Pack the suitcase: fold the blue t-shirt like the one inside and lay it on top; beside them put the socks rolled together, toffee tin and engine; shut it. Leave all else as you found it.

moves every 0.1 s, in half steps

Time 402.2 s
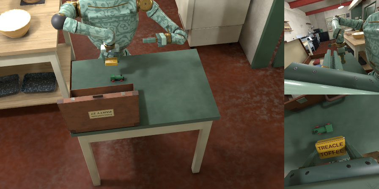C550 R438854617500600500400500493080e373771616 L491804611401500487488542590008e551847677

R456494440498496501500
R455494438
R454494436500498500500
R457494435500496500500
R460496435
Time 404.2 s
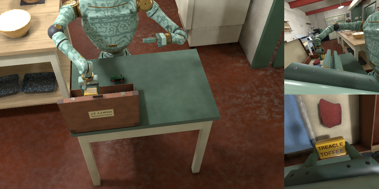C550 R410864560500600500401500487080e365787612 L491804611401500487488542590008e551847677

R500538500
R500536500
R501530502
R501524502
R500514500
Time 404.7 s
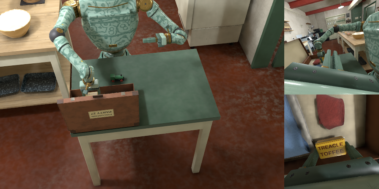C550 R411874560500600500401500487080e366793611 L491804611401500487488542590008e551847677

R500504500
hold
hold
hold
R498502501
R499506503
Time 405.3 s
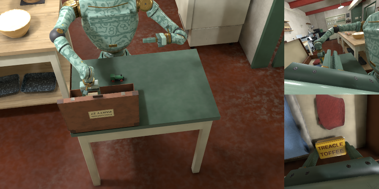C550 R410875560500600500401500487080e366793611 L491804611401500487488542590008e551847677

R499510503
R499510503
R498510501
R498510501
R499508503
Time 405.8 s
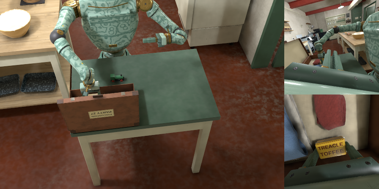C550 R410878561500600500401500487080e366795611 L491804611401500487488542590008e551847677

R501506502
R500506500
R500508500
R498508501
R498506501
